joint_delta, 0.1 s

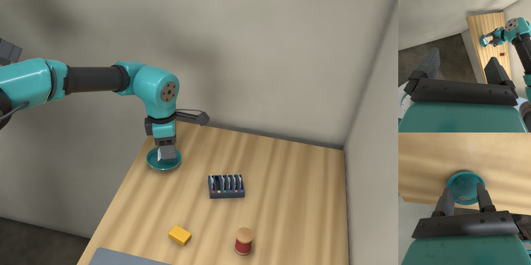R joints -26 77 45 -25 63 -135, 807 88 54, 12 -2 -99, -15 -99 0, 48. L joints -8 2 142 49 -28 163, 438 285 245, 81 6 -58, 42 -75 51, 94. Camera 696 -694 753, 18 75 -64, 98 -21 3

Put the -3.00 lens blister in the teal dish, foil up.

R505514483509504491497
